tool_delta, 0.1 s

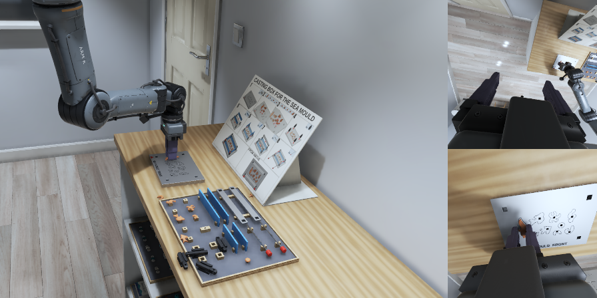R -128 632 1219, 0 100 -1, 39 -1 -92, 17. L -208 110 1576, 0 100 0, 40 0 -91, 94. Base. Camera 665, 3 44 90, 100 -8 0

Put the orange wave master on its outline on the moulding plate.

R500500504500500500497 L500500500
